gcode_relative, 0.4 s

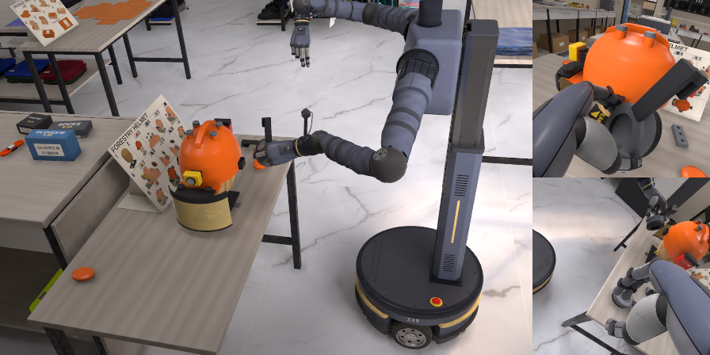R 511 -220 328, -2 -5 -100, -11 99 -4, 34, tips 15 22 125, 23 71 126, 7 71 126, -10 40 66, -22 39 59. L 533 288 214, 57 -53 -63, -77 -61 -18, 64, tips 15 -5 125, 24 -84 125, 7 -84 125, -10 -43 56, -22 -42 51. Base. Camera 33 1678 1163, 28 -76 -58, -95 -29 -9

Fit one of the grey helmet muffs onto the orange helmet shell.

T1 G91 G1 X0.0 Y0.0 Z0.0 A0.0 B0.0 C0.0 S34.0
T2 G91 G1 X-1.6 Y14.1 Z-49.4 A-13.9 B-2.5 C24.8 S48.8
